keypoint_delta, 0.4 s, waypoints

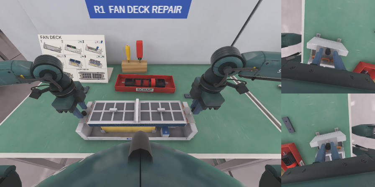R 218 350 241, 1 100 0, 0 0 -100, 17. L -246 373 246, 2 100 1, -1 -1 100, 34. Base. Head 0 47. Camera 496, 0 73 68, 100 0 0

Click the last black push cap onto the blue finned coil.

R496506503500500483500500517 L491462487 B500500500 E501500
